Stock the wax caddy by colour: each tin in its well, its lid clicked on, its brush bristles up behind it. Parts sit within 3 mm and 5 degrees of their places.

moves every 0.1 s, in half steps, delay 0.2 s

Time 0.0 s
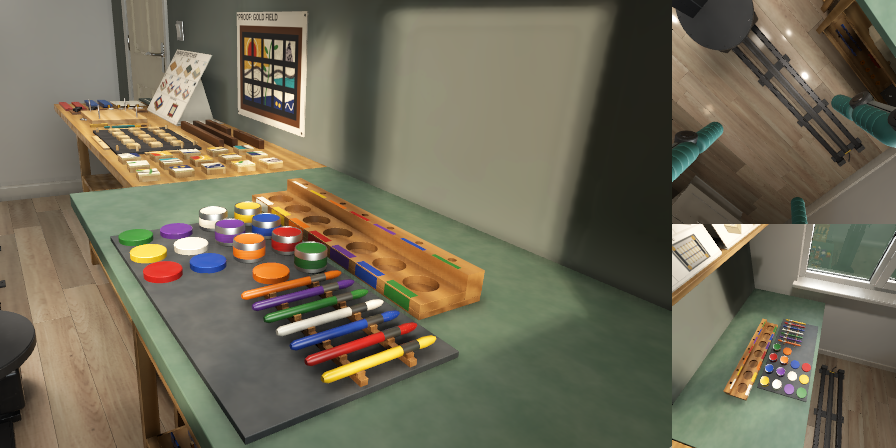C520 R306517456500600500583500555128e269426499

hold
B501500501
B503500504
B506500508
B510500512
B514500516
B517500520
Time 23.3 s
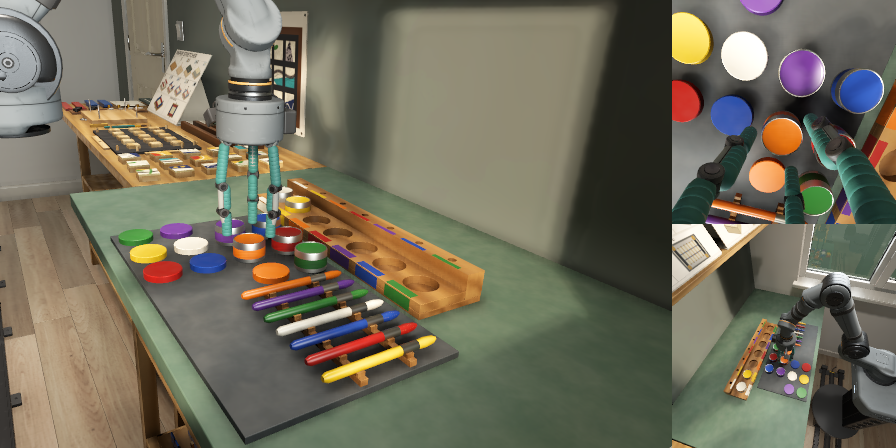C520 R467572445500600501495499600062e438451424

R500528500498502499500
R500528500
R500518500500500500500
hold
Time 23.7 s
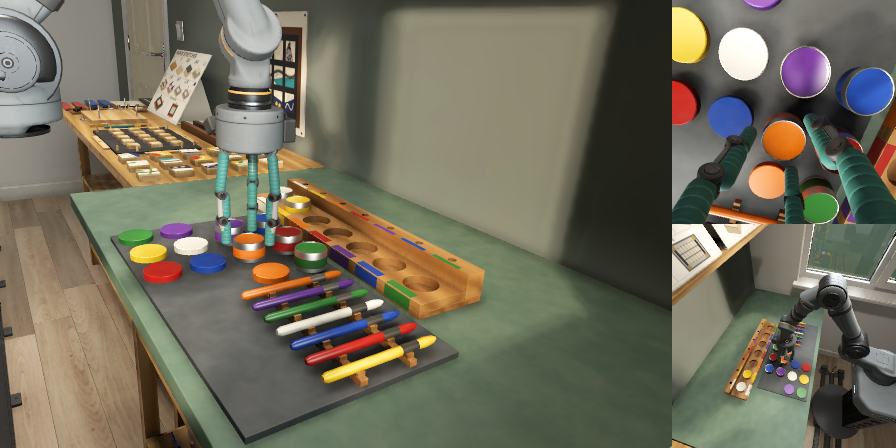C520 R467576444500600500496500600062e440453426

hold
R500500500
R499502502500500500460
R500502500500500500460
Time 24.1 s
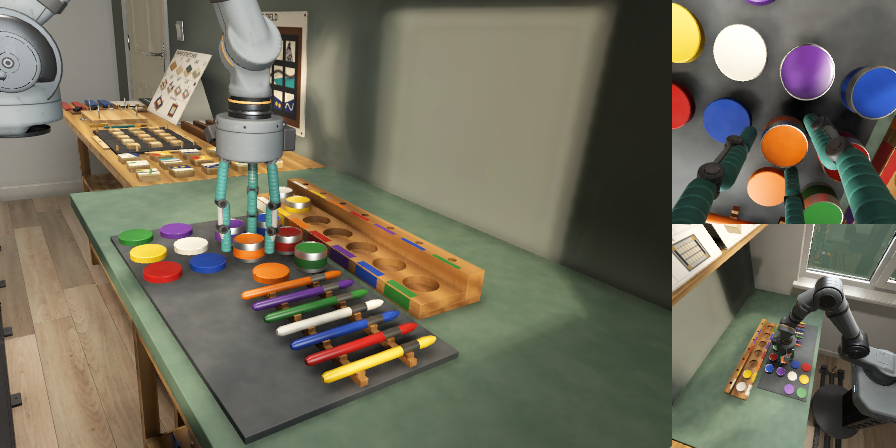C520 R467578444500600500496500600062e442454427

R500500500500500500460
R500498500500500500460
R500500500500500500460
R500500500500500500490
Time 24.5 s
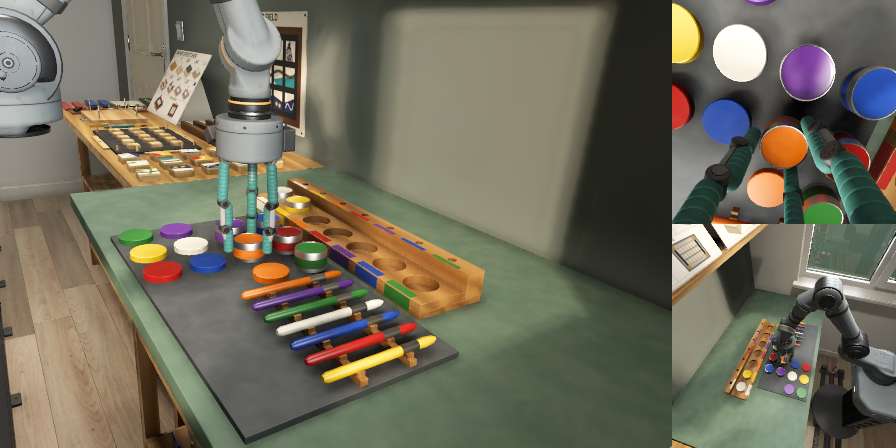C520 R466579444500600500496500600051e442454427

R500500500500500500490
R500500500500500500490
R500496500
R500484500
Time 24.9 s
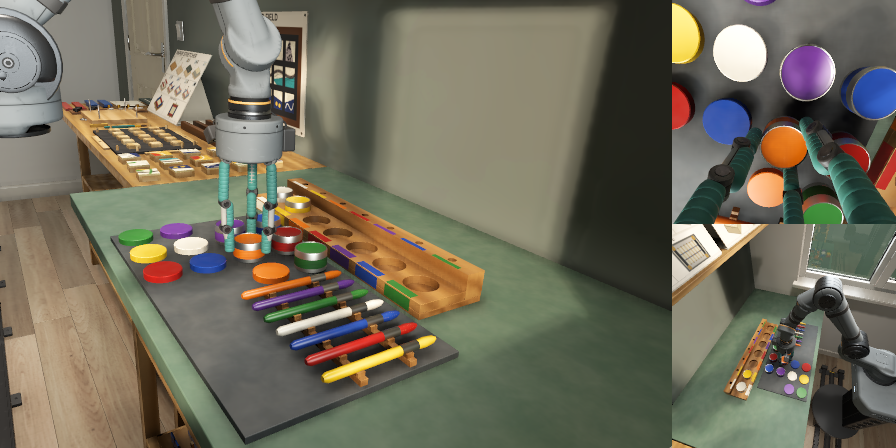C520 R466579444500600500496500600050e442454427

R502470501
R504454505
R508444514
R522458538
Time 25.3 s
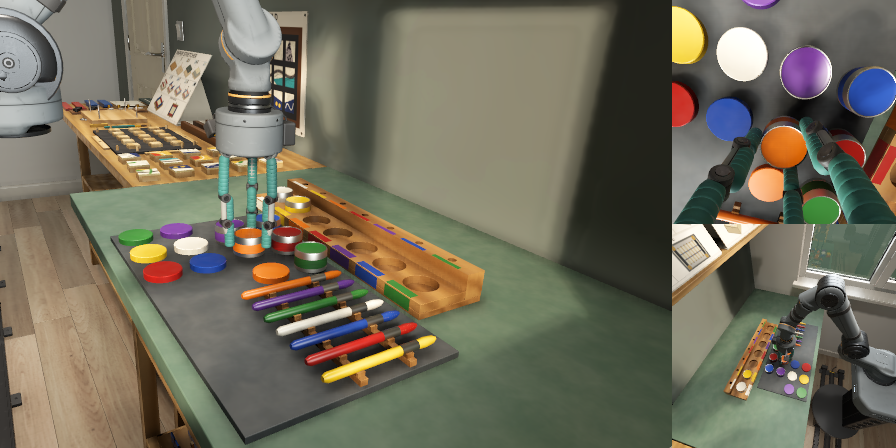C520 R467575444500600500496500600050e440452426

R541480562
R553496581
R557502590
R559502591
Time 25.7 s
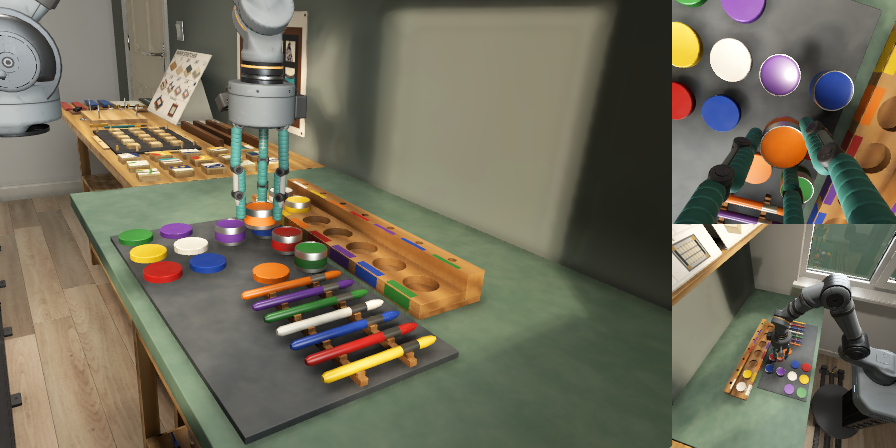C520 R472566452499600500496500600050e438452427

R559504591
R557510587
R553516578
R538520556
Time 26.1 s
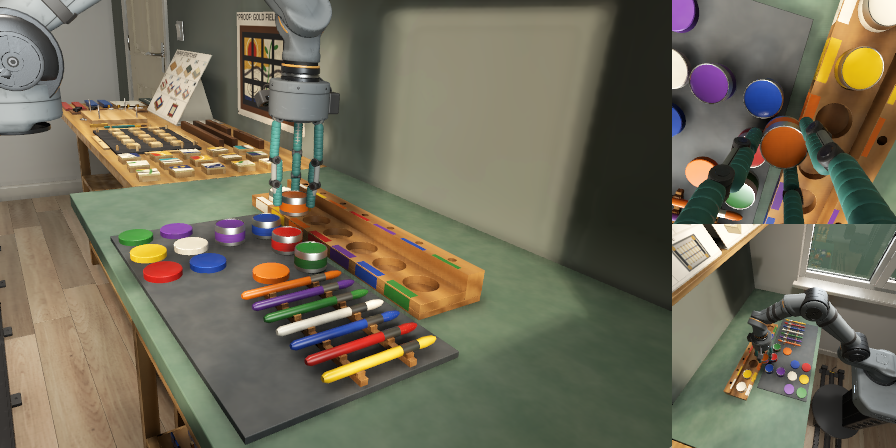C520 R485567471498600499496501600050e446464440

R520522530
R509512512
hold
R500500500
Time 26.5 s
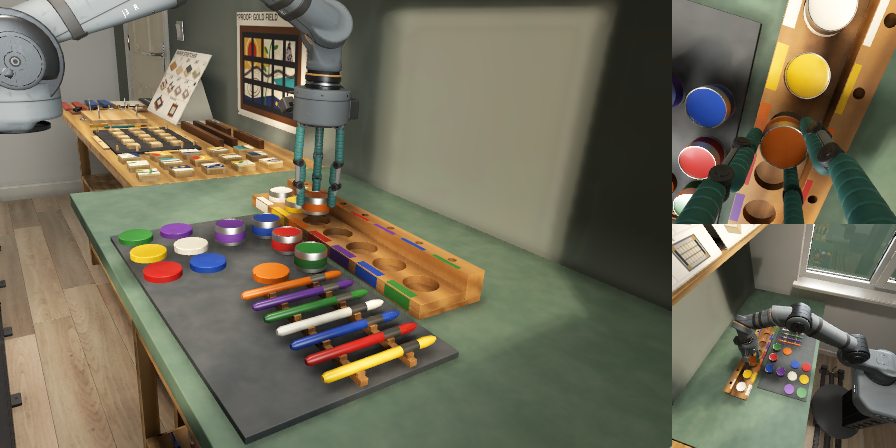C520 R493571483499600499496500600050e451477448

hold
hold
R500510500
R500520500501500498500
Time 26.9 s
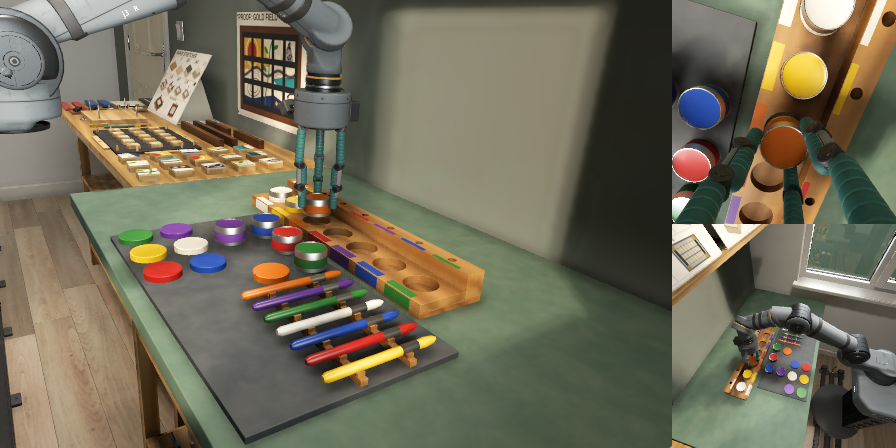C520 R493572483500600500496500600050e451477448

R500524500
R500522500
R501520498
R501516498
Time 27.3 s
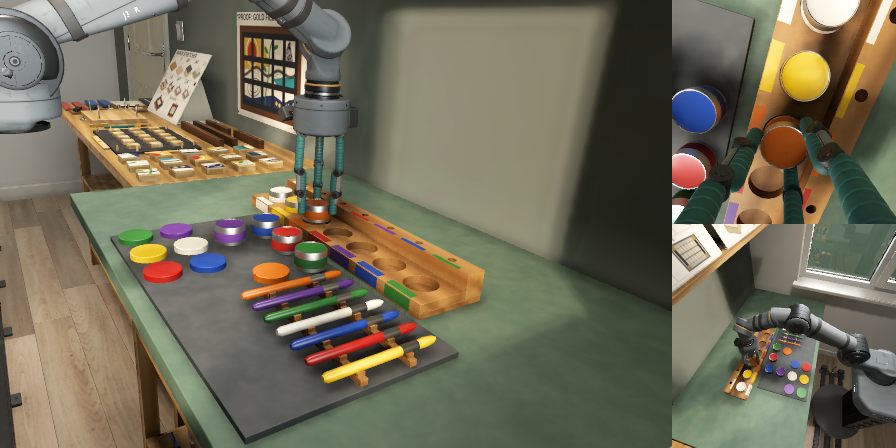C520 R493575483500600501496499600050e451478449

R500508500
hold
hold
R500502500500500500512
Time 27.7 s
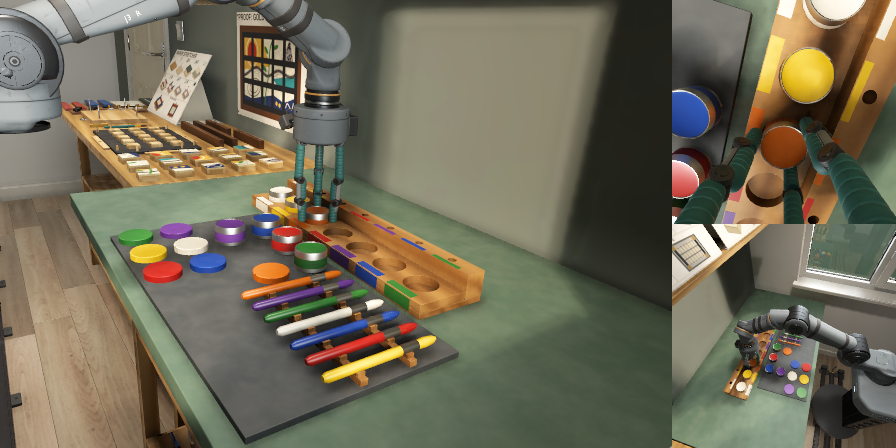C520 R493578483500600501496499600050e452480449

hold
hold
hold
hold
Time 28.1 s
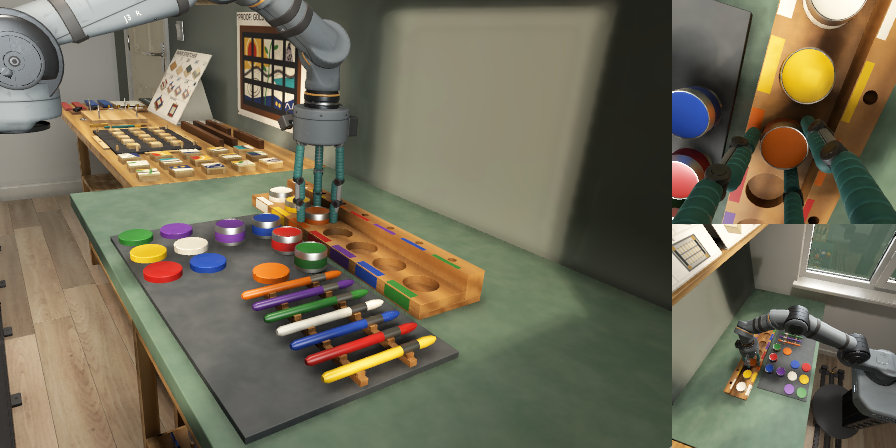C520 R493579483500600501496499600058e452480449

hold
R500492500
R500478500
R496466491
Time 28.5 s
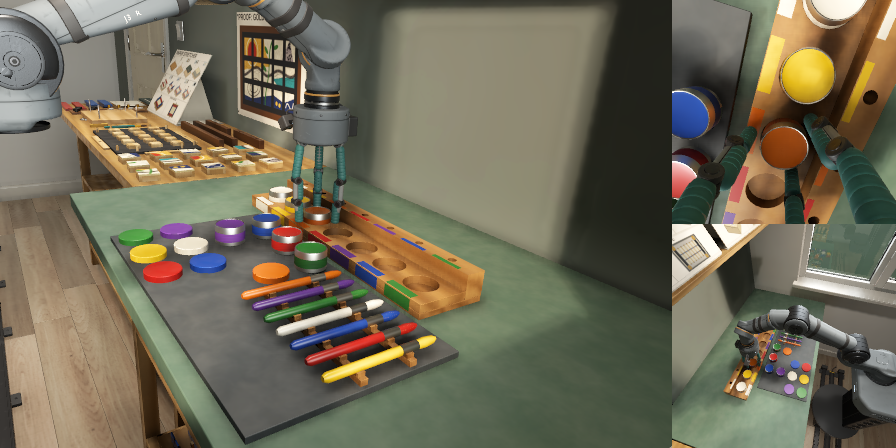C520 R493578483500600501496499600062e452480449

R490458474
R480468445
R468486418
R463502403
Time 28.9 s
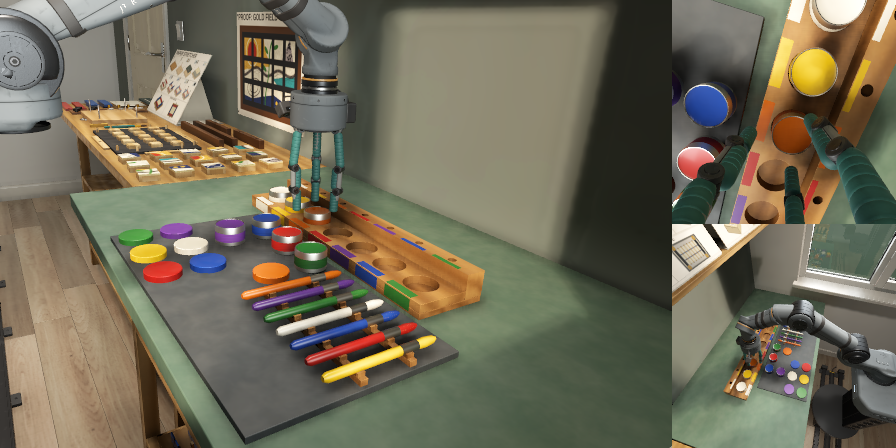C520 R492571479501600501495499600062e450474446

R463506406
R469508421498500503500
R477506443
R487504470e501494478
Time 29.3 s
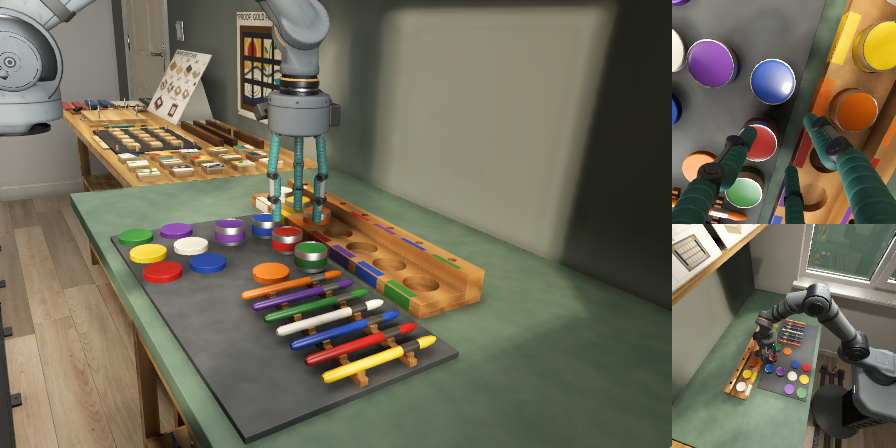C520 R484571460501600501496499600062e446461434

hold
hold
R500500500
hold
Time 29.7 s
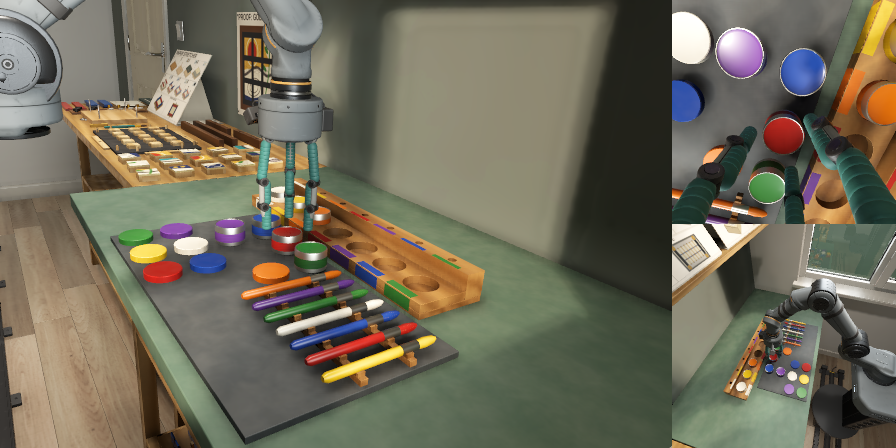C520 R481572454500600501496499600062e445458429

R500504500
R500512500500498500500
R502522501
R500528500
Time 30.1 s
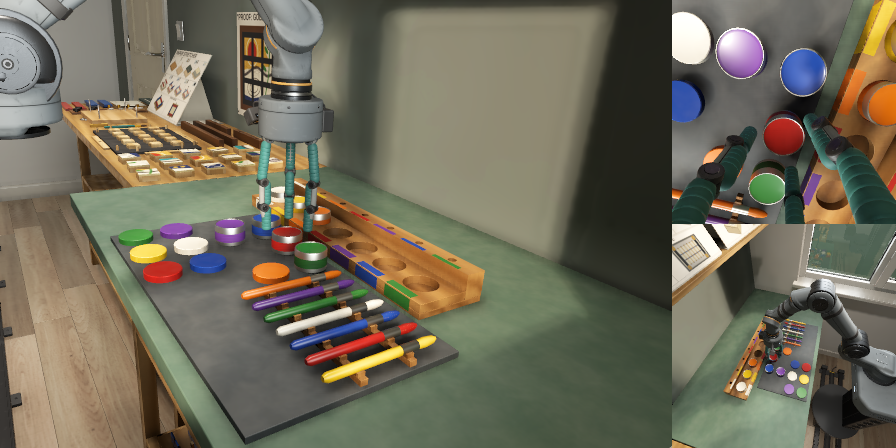C520 R481572454500600501495499600062e446459429

R500526500
R500518500
R500508500
hold
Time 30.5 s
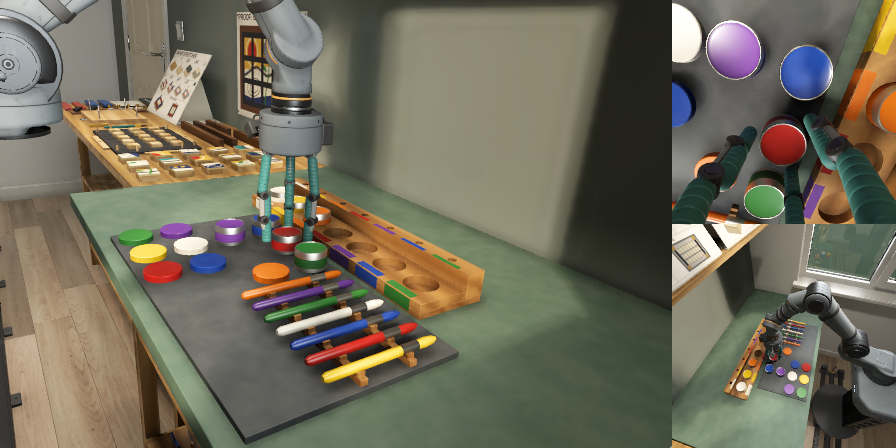C520 R481578454500600500495500600062e448461431

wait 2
R500500500500500500460
R500500500500500500460
R500500500500500500460
R500500500500500500460
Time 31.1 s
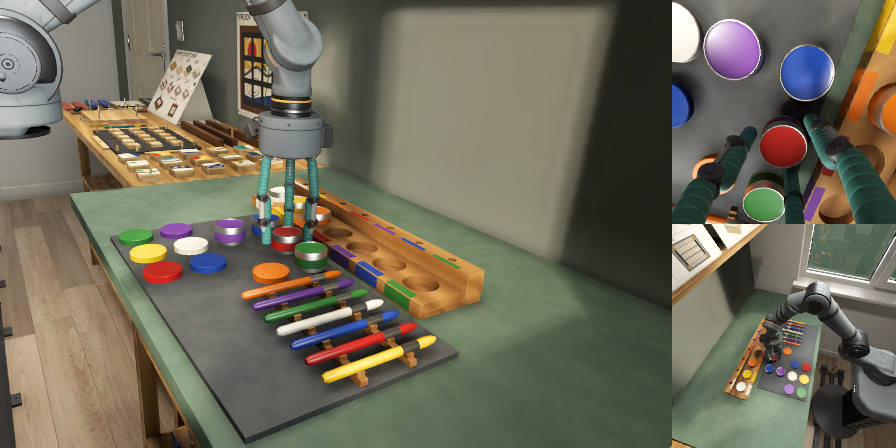C520 R481578454500600501495499600062e448462431

R500500500500500500490
R500500500500500500490
R500500500500500500490
hold
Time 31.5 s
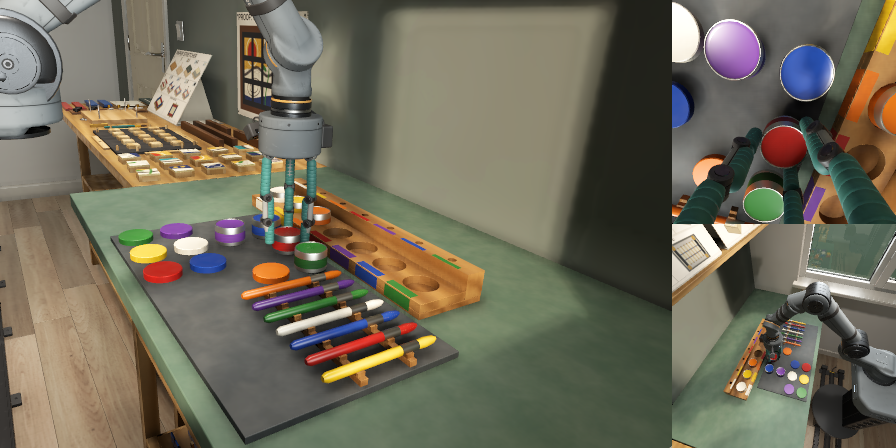C520 R481578454500600501495499600050e448462431

R500494500
R500482500
R505472503
R513466510
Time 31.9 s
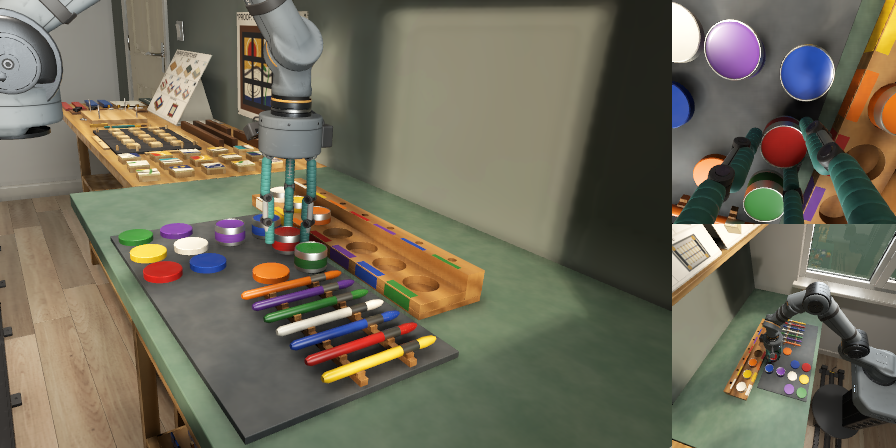C520 R481578454500600501495499600050e448461431

R531472522
R557488537
R573498546
R576502548
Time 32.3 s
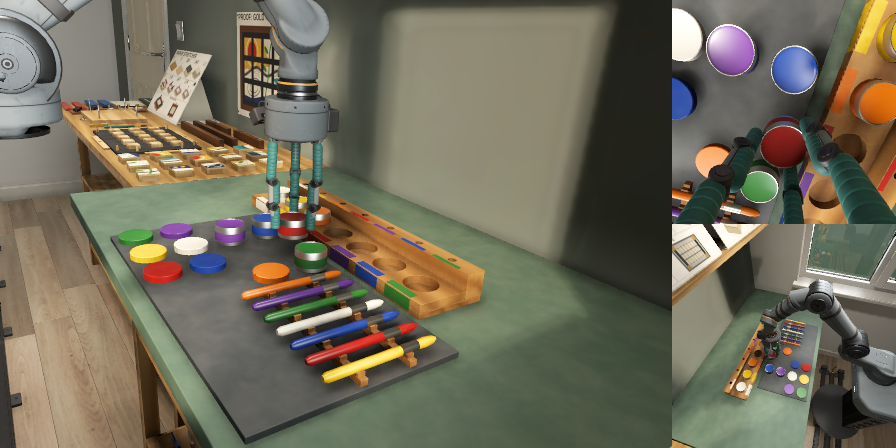C520 R485572456500600501495499600050e448461431

R564500541
R543500529
R525500516
hold
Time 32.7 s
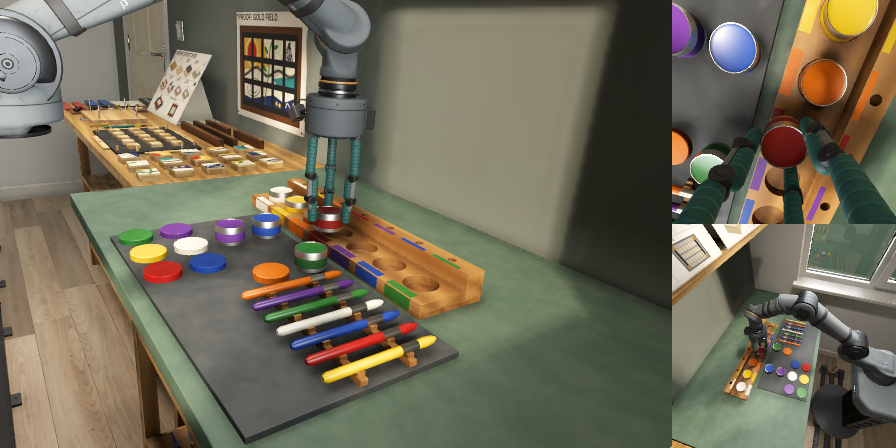C520 R500572465498600500495500600050e456474436

R502498501
hold
hold
R500510500
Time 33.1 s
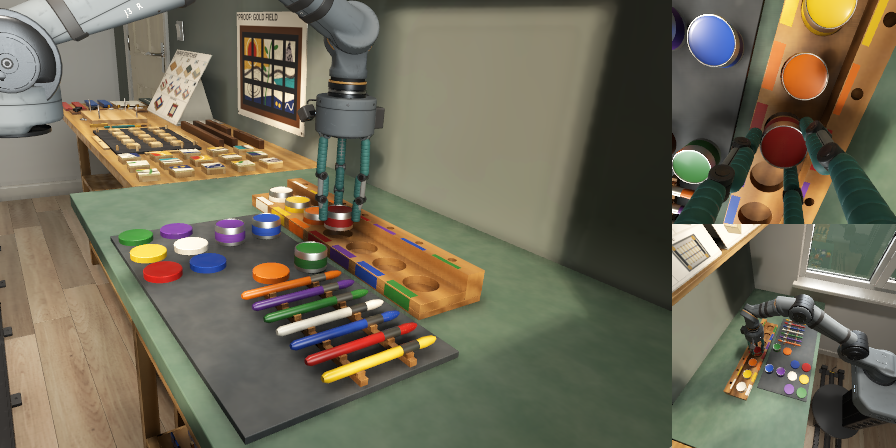C520 R503572467500600500495500600050e457476438

R501518498501500498500
R501522498
R500522500
R499520502
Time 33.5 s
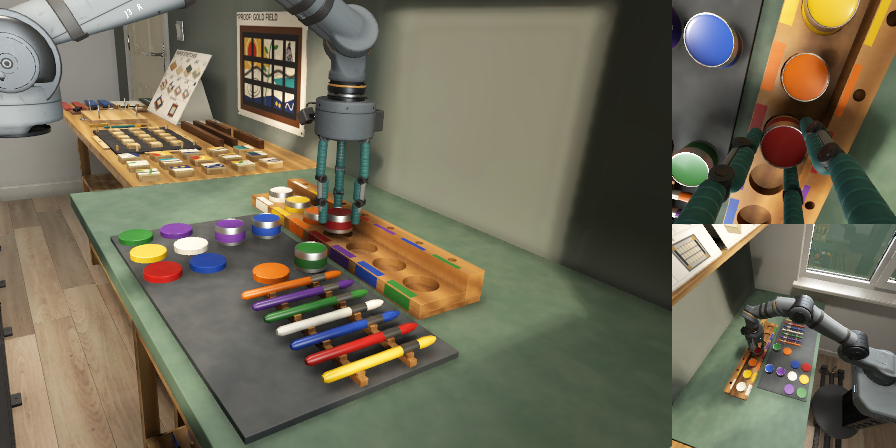C520 R503574467500600501495499600050e457477438

R500516500
R500508500
hold
hold
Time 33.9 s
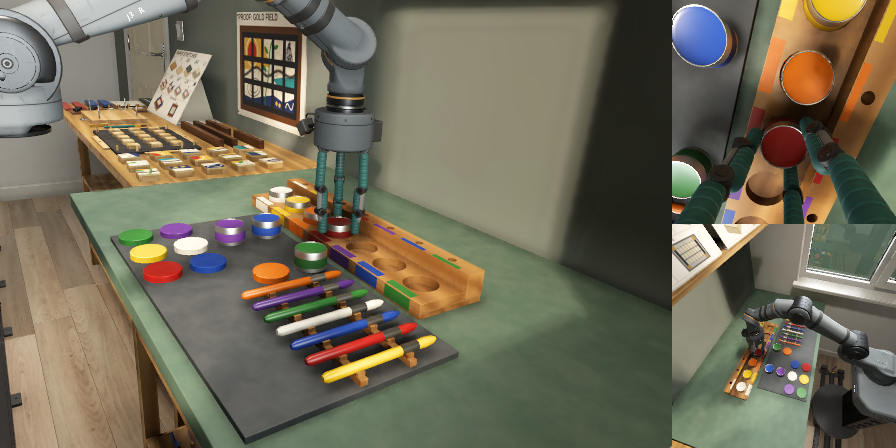C520 R503578467500600501495499600050e458479438

R500502500500500500512
hold
hold
hold
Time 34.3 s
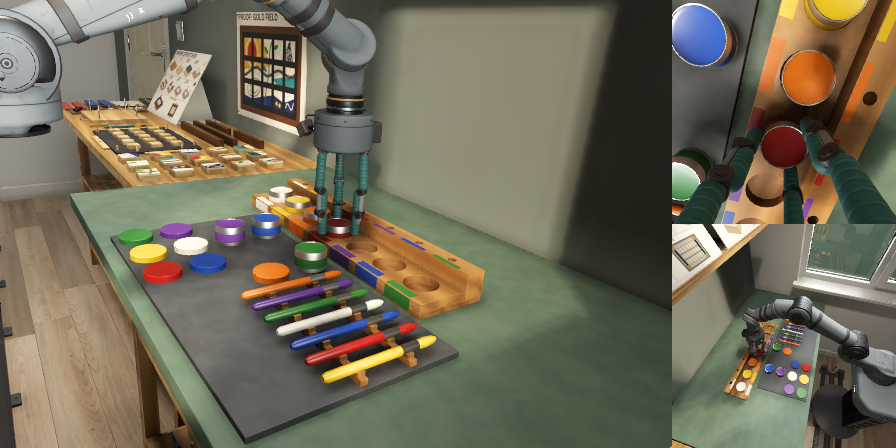C520 R503578467500600501495499600052e458479438

hold
hold
R500492500
R500480500
R494470499
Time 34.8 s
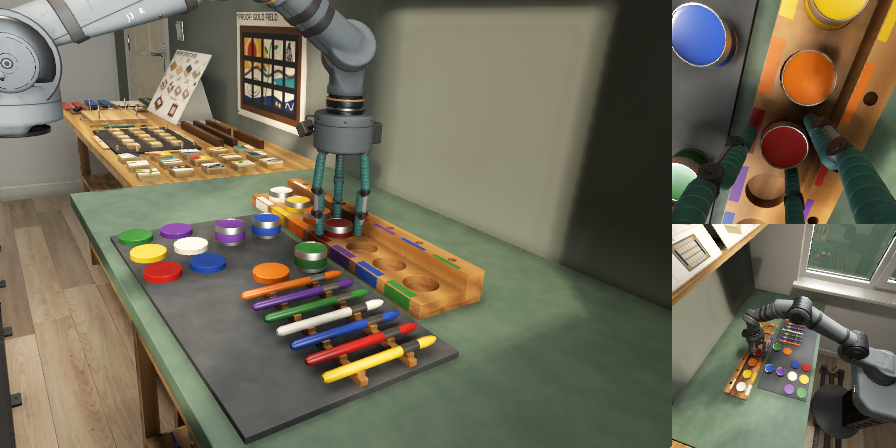C520 R503578467501600501495499600062e458479438

R483466497
R462472495
R435486489
R414498486
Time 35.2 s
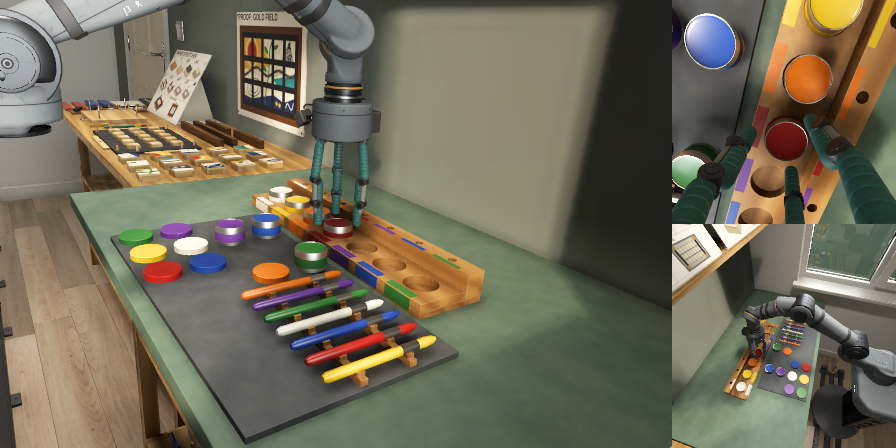C520 R501573467501600501495499600062e456474437

R403502484
R399502484
R400502482498500503500
R401502483
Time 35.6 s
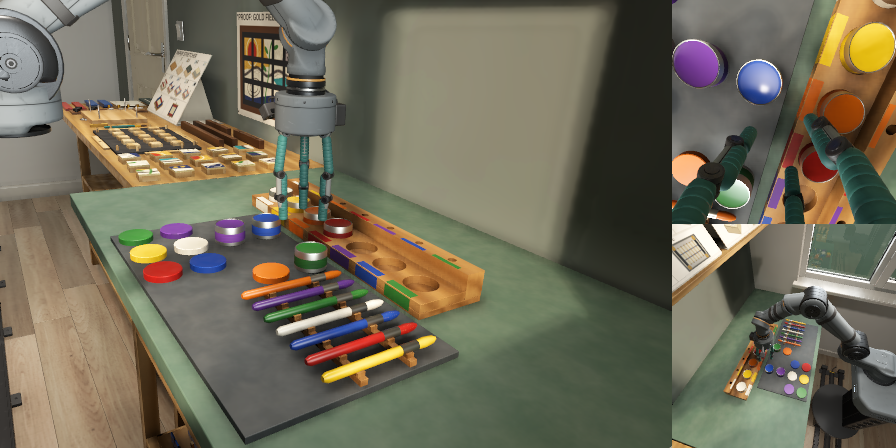C520 R484571465501600502495499600062e446462435

R408504485
R427502487
R450502490
R472502496
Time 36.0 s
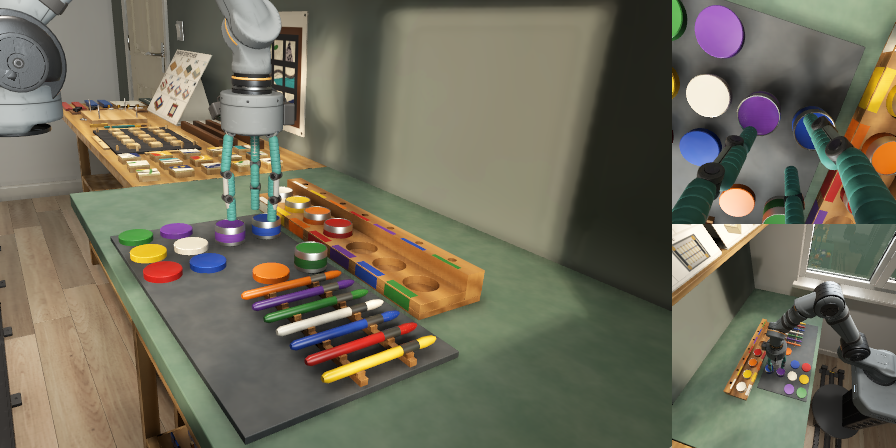C520 R465572462501600501495499600062e435453435

R489500499
hold
hold
hold
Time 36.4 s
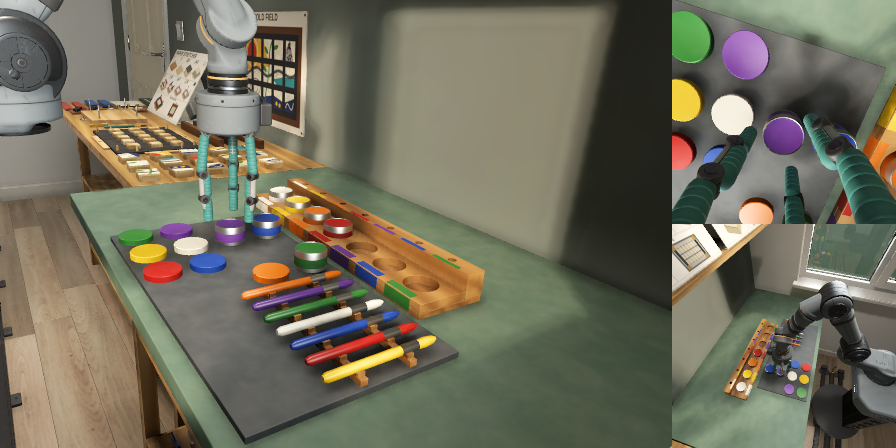C520 R456572461500600501495499600062e431451434

R500508500
R500518500500502500500
R500526500
R500528500
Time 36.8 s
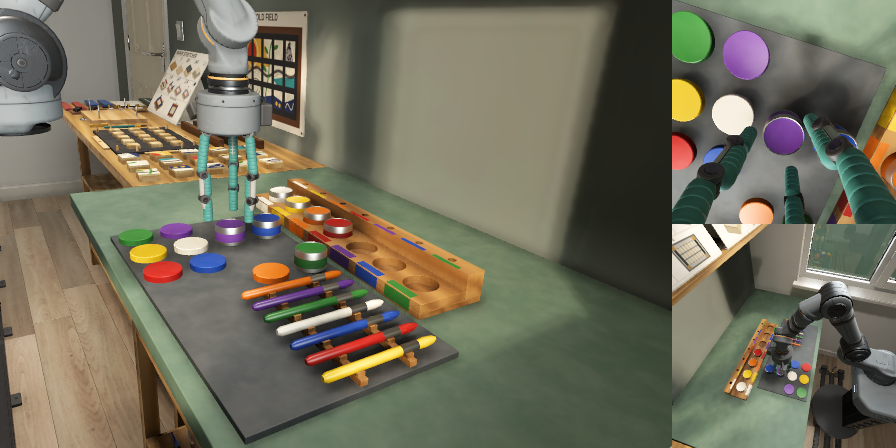C520 R456572461500600501495499600062e431452435

R500522500
R500514500
hold
hold
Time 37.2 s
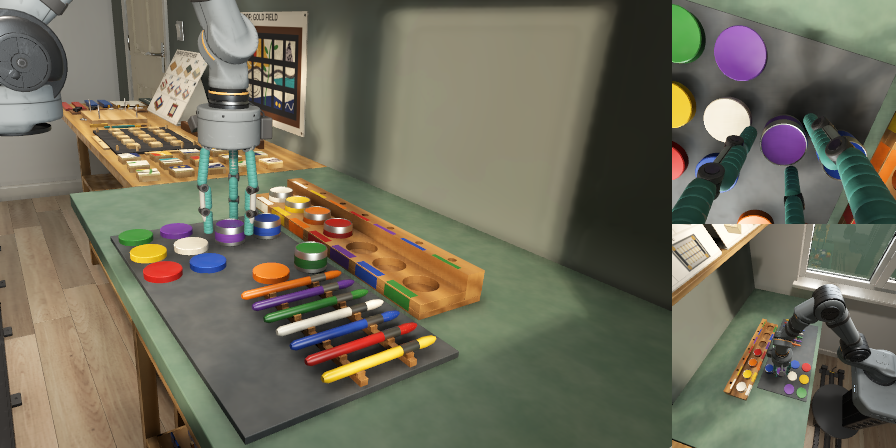C520 R456578461500600501496499600062e434454438

hold
R500500500500500500460
R500500500500500500460
R500500500500500500460
R500500500500500500460
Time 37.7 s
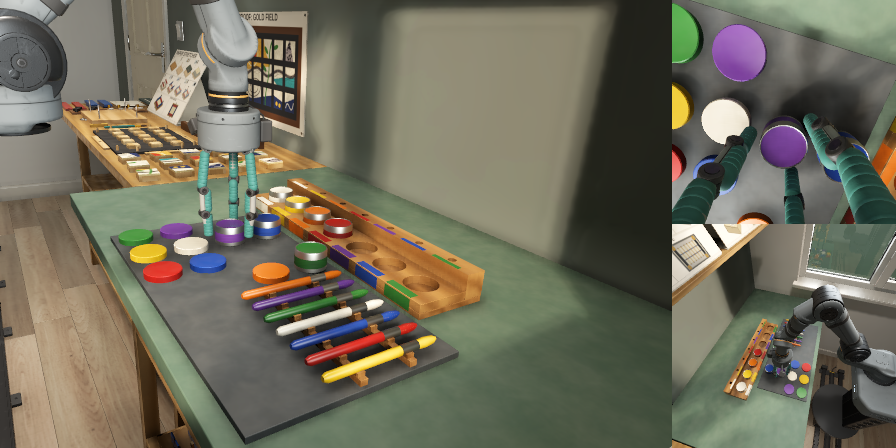C520 R456579461500600501496499600061e434455438

R500500500500500500490
R500500500500500500490
R500500500500500500490
hold
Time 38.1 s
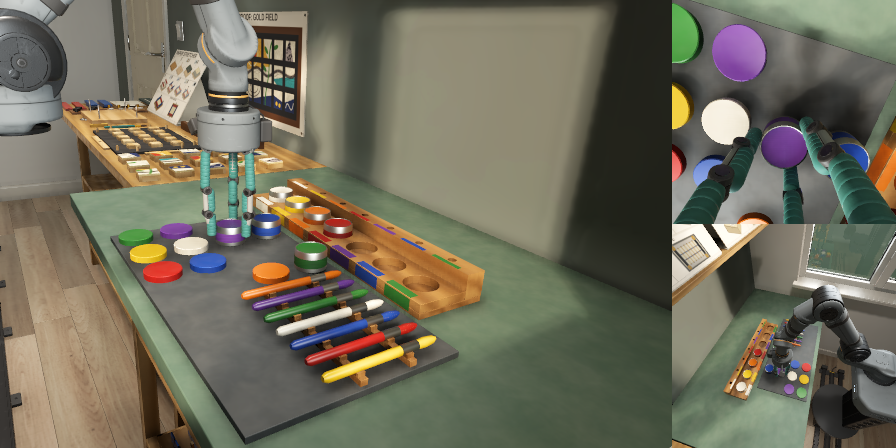C520 R456579461500600501496499600050e434455438

R500492500
R500478500
R503460499
R508444498
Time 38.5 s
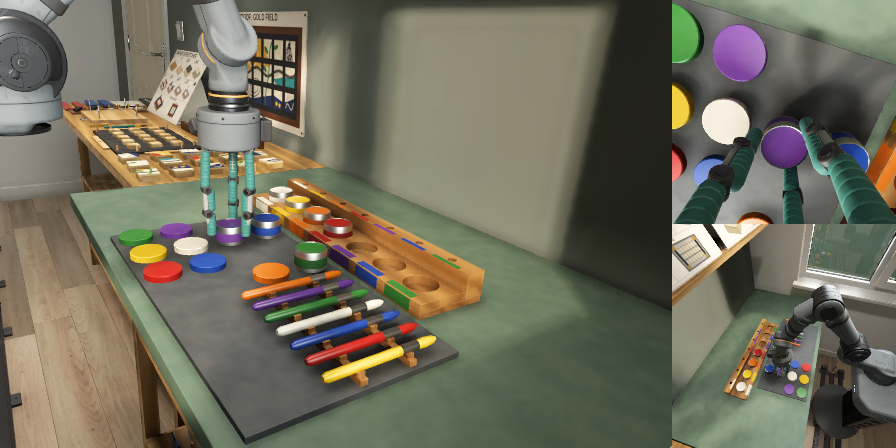C520 R456578461500600501496499600050e434454438

R530448496
R560470490
R587492487
R602500486
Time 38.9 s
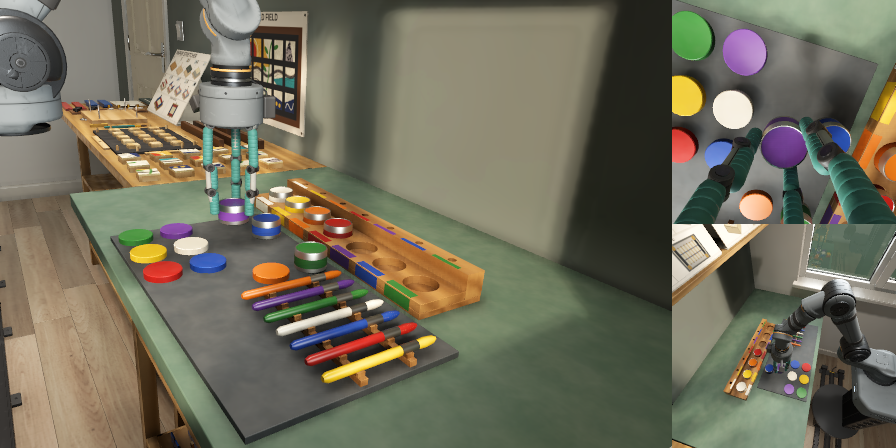C520 R459568460500600501495499600050e431450432

R606500486
R607500485
R607500485
R609500486
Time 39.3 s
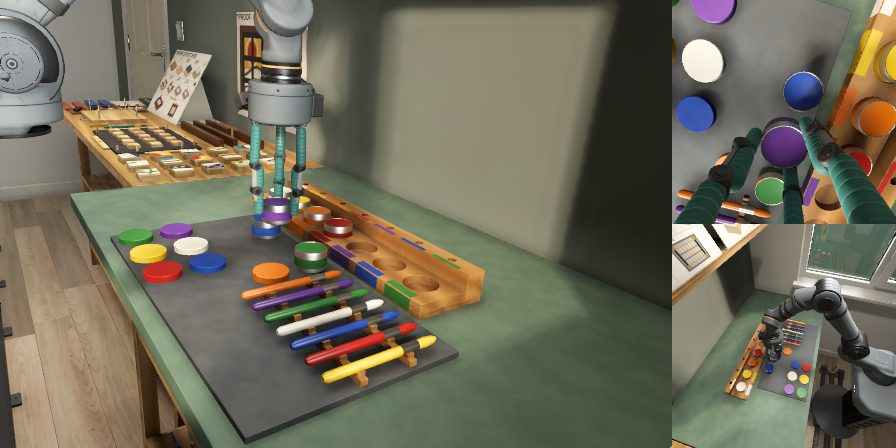C520 R479566457499600500495500600050e443456430

R604504487
R598510489
R577516490
R544524495
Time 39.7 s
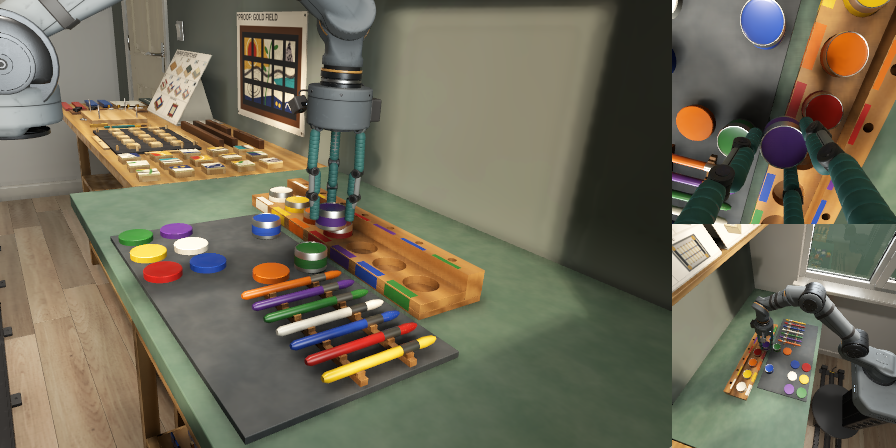C520 R502567453499600500496500600050e456468428

R518520501
R505508503
hold
hold
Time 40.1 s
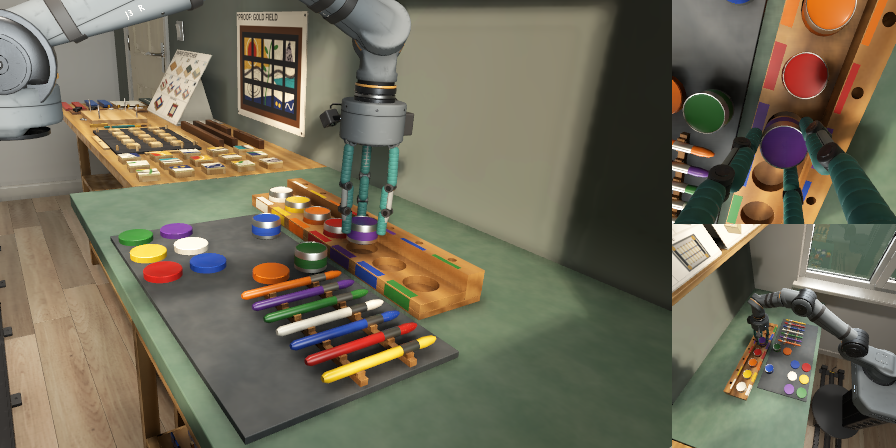C520 R513571451499600500496500600050e463478427

hold
R499510502
R498520499
R498524499
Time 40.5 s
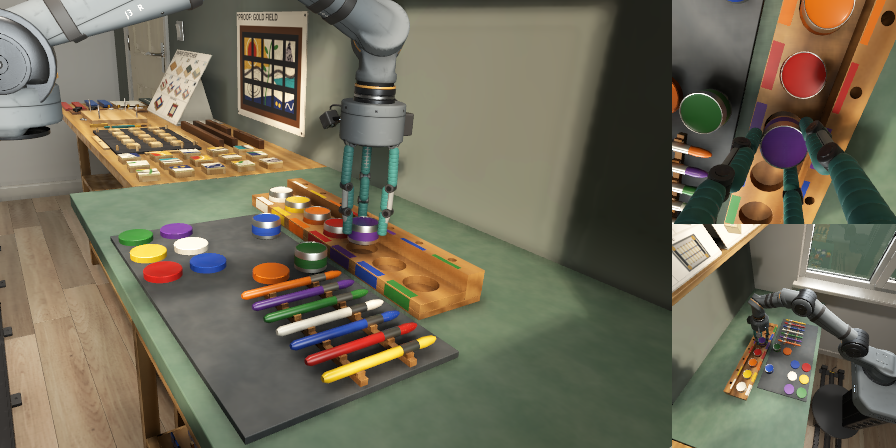C520 R513571451500600501496499600050e463478428

R500524500
R500520500
R500514500
R500508500
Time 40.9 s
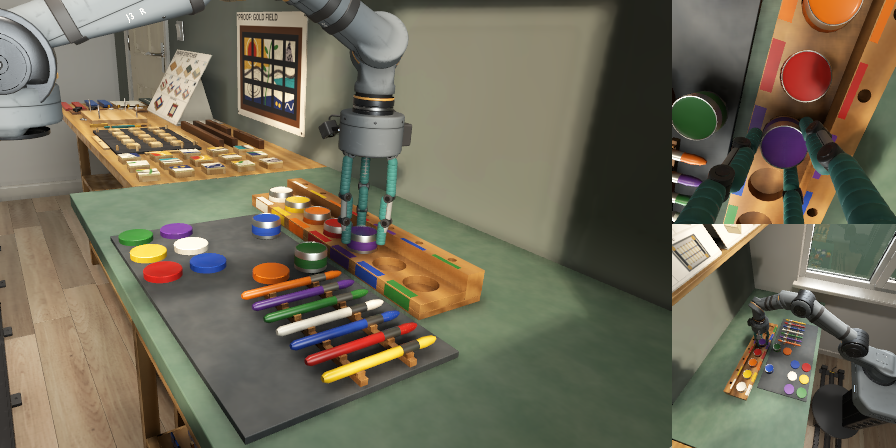C520 R513576451500600501496499600050e464480428

hold
hold
R500502500500500500512
hold
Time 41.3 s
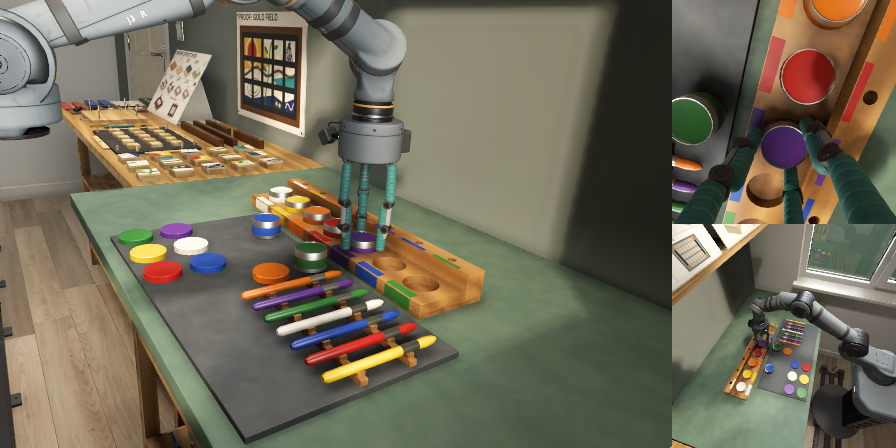C520 R513578451500600501496499600050e464481428

hold
hold
hold
hold
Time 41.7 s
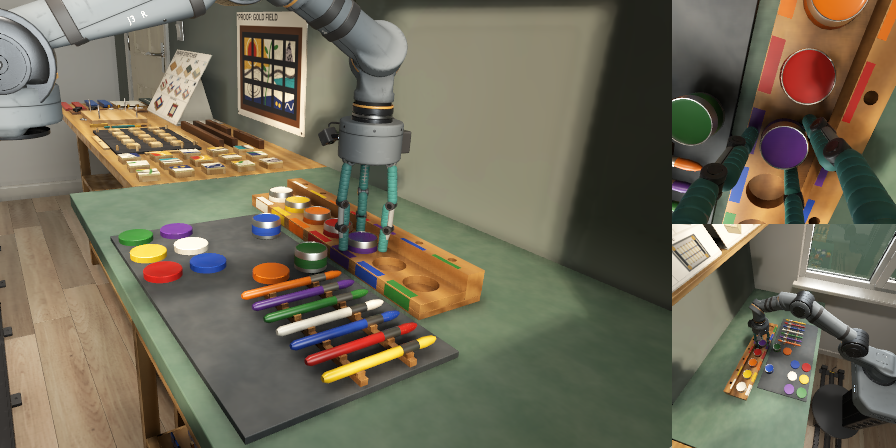C520 R513579451500600501496499600062e464481428

R500492500
R500480500
R495470502
R487466507
R466472515
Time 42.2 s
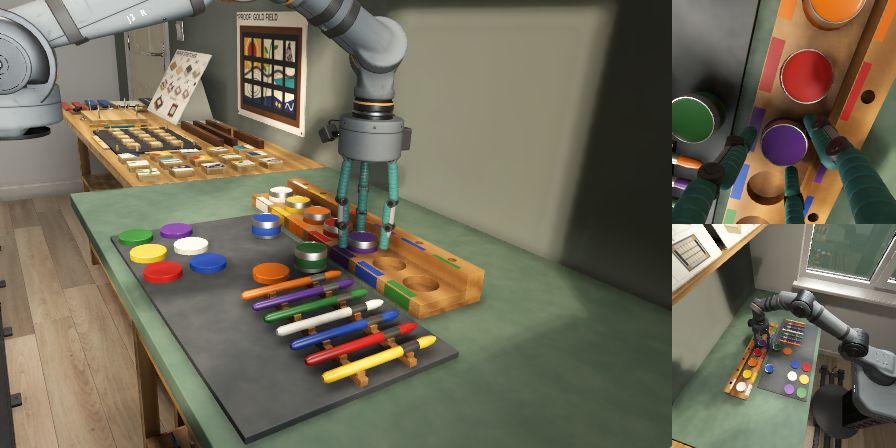C520 R513577451500600501496499600062e464480428

R440486526
R421496534
R410500537
R408502537
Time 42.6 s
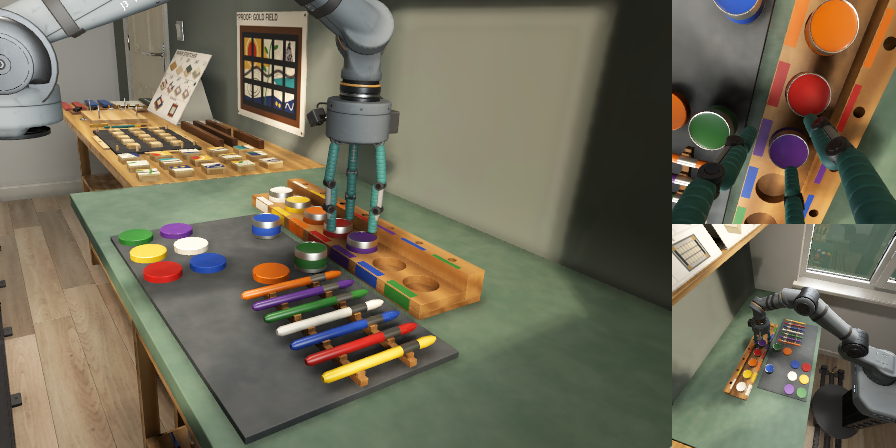C520 R506571455500600501496499600062e459472429

R408502537
R410502537
R417502533
R431502528
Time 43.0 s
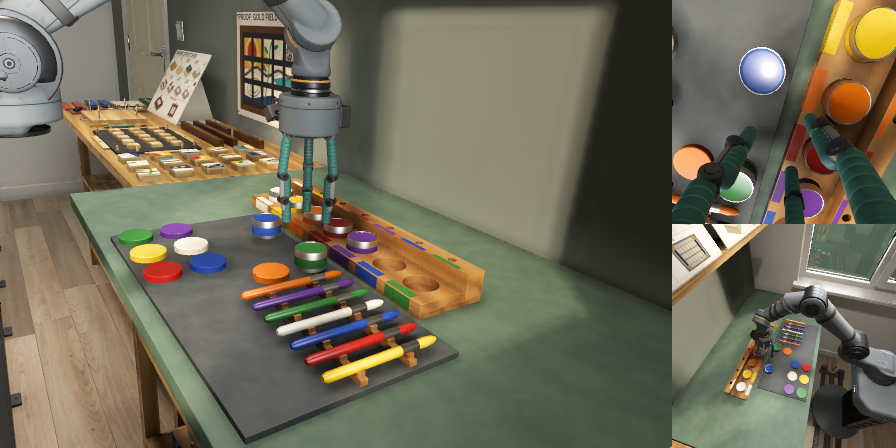C520 R486571463501600501496499600062e447463435

R454502520
R476502510
R492500502
hold
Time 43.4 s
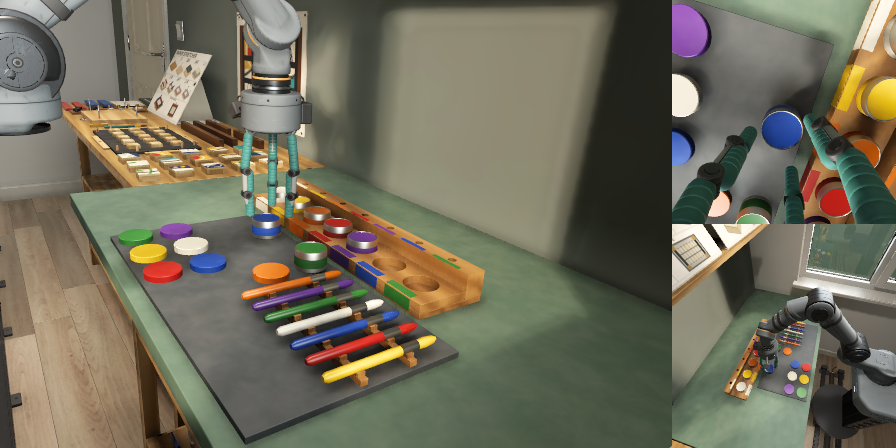C520 R471572470501600501496499600062e439459440

R500500500
hold
R500504500500498500500
R500512500
R500520500
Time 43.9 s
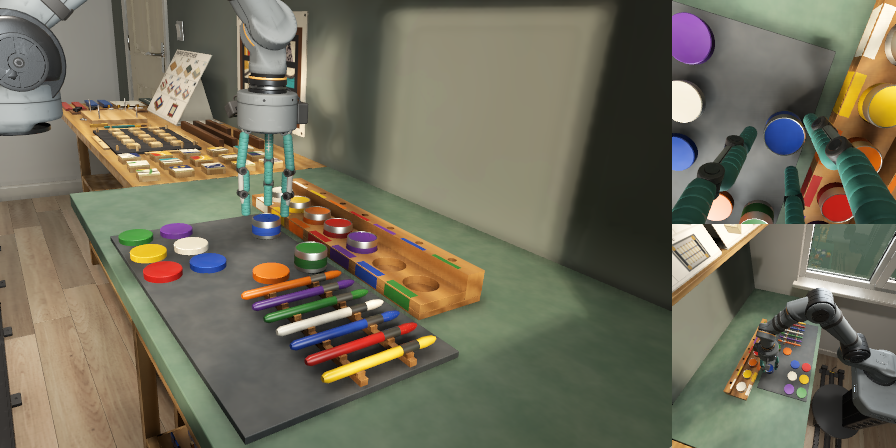C520 R470572470500600501496499600062e439459440

R500528500
R500526500
R500518500
R500508500
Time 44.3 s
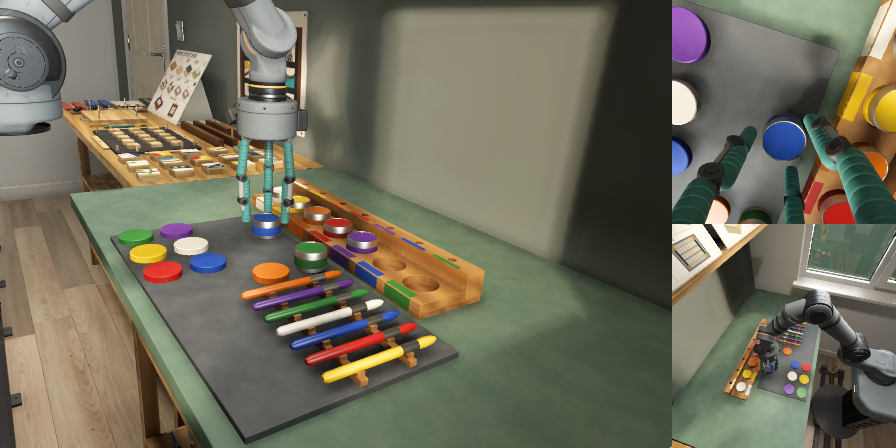C520 R470576470500600501495499600062e440461442

hold
hold
R500500500500500500460
R500500500500500500460
R500500500500500500460
